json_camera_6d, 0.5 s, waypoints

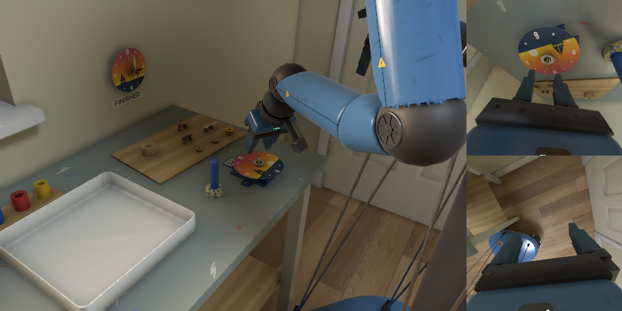R 420 -273 1209, -12 76 64, 71 -38 60, 94. L 58 -26 928, -22 49 84, -91 21 -36, 38. Base. Camera 544, 2 -85 -53
{"right": {"position": [0.420, -0.273, 1.209], "rotation": [-0.696, -0.523, 0.492, 0.707, -0.381, 0.595], "gripper": 0.094}, "left": {"position": [0.058, -0.026, 0.928], "rotation": [0.353, 0.847, -0.399, -0.910, 0.211, -0.357], "gripper": 0.038}, "base": [0.000, 0.000, 0.000]}

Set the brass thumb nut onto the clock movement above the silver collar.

{"right": {"position": [0.420, -0.273, 1.209], "rotation": [-0.696, -0.523, 0.492, 0.707, -0.381, 0.595], "gripper": 0.094}, "left": {"position": [0.034, -0.102, 0.960], "rotation": [0.837, 0.530, -0.139, -0.512, 0.667, -0.541], "gripper": 0.044}, "base": [0.000, 0.000, 0.000]}
